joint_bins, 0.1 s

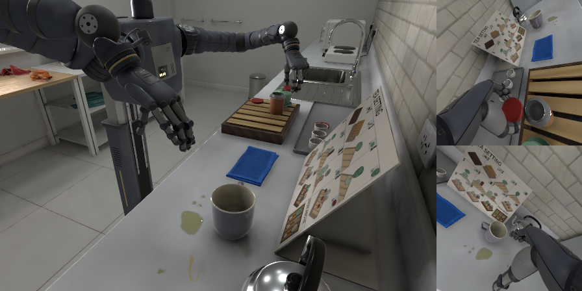R joints 34 123 -31 129 101 -45 26, 388 -412 1124, 0 0 -100, 100 0 0, 96, tips 15 -12 123, 21 106 124, 4 106 125, -13 107 122, -28 104 102. L joints 71 65 -59 104 96 -69 -17, 526 264 1060, 1 0 -100, -60 80 0, 52, tips 15 -13 125, 24 -79 126, 7 -80 125, -10 -42 56, -22 -41 51. Torso joints 715. Base. Camera 681 -808 1364, -35 80 -48, 92 40 0

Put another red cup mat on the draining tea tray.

128 128 128 128 128 128 128 255 128 128 128 128 128 128 128 128 128 128 128 128 128 128 128 124 140 131 147 133 131 130 98 128 128 128 128 128 128 128 128 128 128 128 128 128 128 128 128 128 128 128
